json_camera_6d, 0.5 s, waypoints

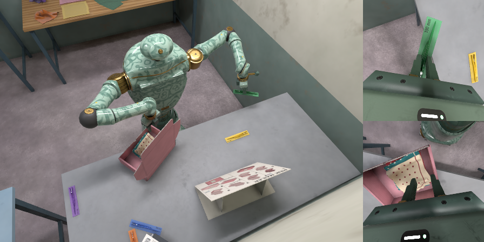R -174 38 1281, -2 56 83, 65 -62 44, 36. L 428 -203 1451, 29 56 78, -14 83 -54, 13. Base. Camera 2039, 1 -55 -84
{"right": {"position": [-0.174, 0.038, 1.281], "rotation": [-0.763, -0.544, 0.349, 0.646, -0.625, 0.438], "gripper": 0.036}, "left": {"position": [0.428, -0.203, 1.451], "rotation": [0.947, -0.052, -0.318, -0.137, 0.829, -0.542], "gripper": 0.013}, "base": [0.000, 0.000, 0.000]}

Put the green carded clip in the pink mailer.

{"right": {"position": [-0.143, 0.034, 1.324], "rotation": [-0.820, -0.481, 0.310, 0.572, -0.682, 0.455], "gripper": 0.036}, "left": {"position": [0.428, -0.203, 1.451], "rotation": [0.947, -0.051, -0.316, -0.137, 0.829, -0.543], "gripper": 0.011}, "base": [0.000, 0.000, 0.000]}
